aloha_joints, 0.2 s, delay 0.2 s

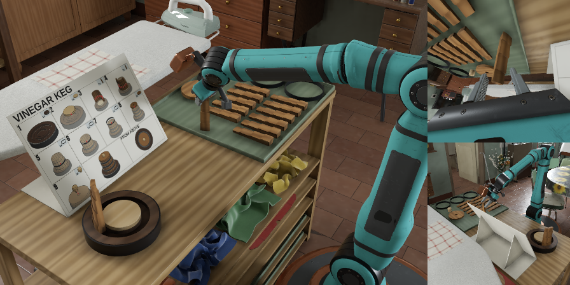R joints -3 -9 117 -31 45 28, 660 -52 131, 50 -35 -79, 21 94 -28, 48. Camera -172 965 938, 49 -63 -60, -79 -62 0
[-0.052, -0.160, 2.041, -0.549, 0.791, 0.481, 0.44]

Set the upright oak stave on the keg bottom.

[0.070, -0.045, 1.850, -0.061, 1.153, -0.393, 0.44]
